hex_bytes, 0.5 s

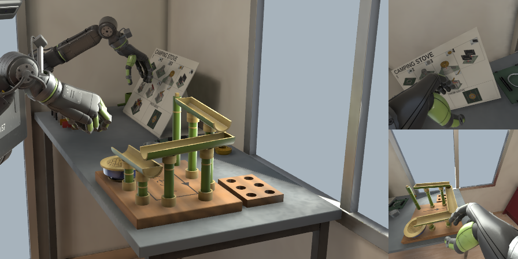R -230 335 1234, 1 77 64, 100 0 -1, 34, tips 15 22 125, 24 71 126, 6 71 126, -10 40 66, -21 39 59. L -190 394 2069, 9 99 -13, -79 -1 -62, 65, tips 15 -7 124, 21 -87 126, 4 -87 125, -13 -87 122, -28 -89 109. Base. Camera 582, 1 27 96, 100 -2 0

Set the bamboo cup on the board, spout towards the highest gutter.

8057FD801800800800A618008008008008008008008008008008008008008008005237138C780C7F47CC520800800800800800800800800800800800800800800800800800800
